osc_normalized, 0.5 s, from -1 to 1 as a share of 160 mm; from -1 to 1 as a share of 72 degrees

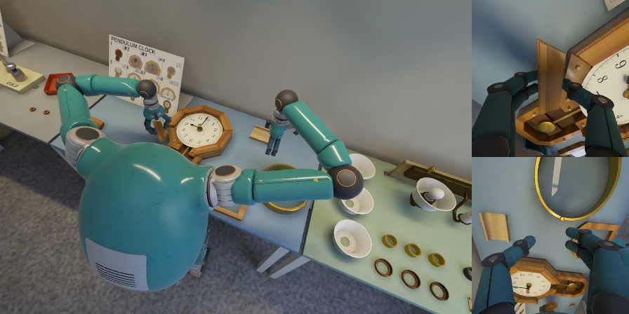R 354 -349 202, 0 0 -100, -100 -4 0, 47, tips 0 -33 145, 12 32 146, -12 32 146. L 380 177 86, 1 0 -100, 65 -76 0, 31, tips 0 24 145, 12 -24 147, -12 -24 146. Base. Camera -227 -301 907, 56 9 -82, 26 -96 7

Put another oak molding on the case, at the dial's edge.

[0.000, 0.000, 0.000, 0.000, 0.000, 0.000, 0.25, 0.000, 0.000, 0.000, 0.000, 0.000, 0.000, 0.000, 0.000, 0.000, 0.071, -0.214, 0.002, 0.006, 0.004, -0.079, 0.73, 0.000, 0.000, 0.000, 0.000, 0.000, 0.000, 0.000, 0.000, 0.000, 0.000, 0.000, 0.000]
